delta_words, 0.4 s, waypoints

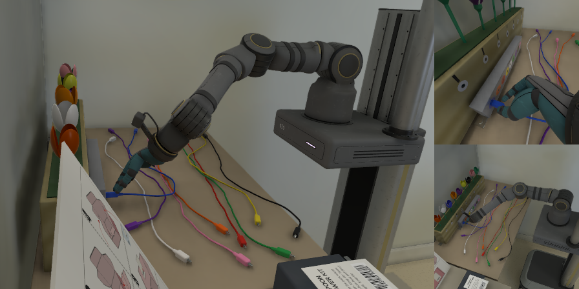R -172 366 726, -52 72 -45, -30 34 89, 5, tips 11 29 104, 13 54 106, 5 38 53. Base. Camera 413, 3 33 94, 100 -10 0

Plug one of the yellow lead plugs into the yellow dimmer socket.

R right 51 up 28 away 16 tipaway 1 ccw 14 tipleft 5 open 5t501495500i500502499m500500505 B500500500
